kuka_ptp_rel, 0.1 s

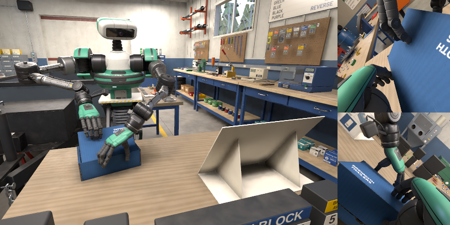R joints 85 51 -97 114 41 -49 59, 511 -85 933, 13 6 -99, 91 39 14, 55, tips 15 14 125, 21 83 126, 4 84 126, -12 81 122, -28 82 110. L joints 72 13 -75 45 101 -50 -56, 626 -5 864, 7 -8 -99, -31 95 -10, 80, tips 15 1 124, 21 -94 125, 4 -94 125, -13 -94 121, -27 -94 107. Torso joints 293. Base. Camera 1296 75 1252, -94 19 -29, 20 98 0

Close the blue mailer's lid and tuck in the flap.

R: PTP_REL {A1 -0.01, A2 -0.31, A3 0.05, A4 -0.49, A5 0.17, A6 0.11, A7 -0.19}
R: GRIP(37.8)
L: GRIP(79.8)
